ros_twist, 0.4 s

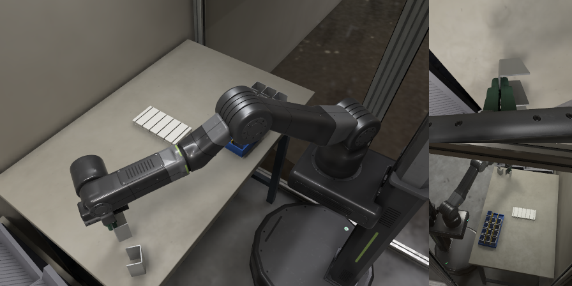R 471 616 94, 0 0 -100, -46 -89 0, 2. Base. Camera -22 839 960, 38 -54 -75, -82 -57 0

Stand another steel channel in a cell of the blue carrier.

twist: {linear: {x: -0.011, y: -0.138, z: 0.182}, angular: {x: 0.00, y: 0.00, z: -0.32}}
gripper: {position: 0.000}
cmd_vel: {linear: {x: 0.000, y: 0.000}, angular: {z: 0.000}}
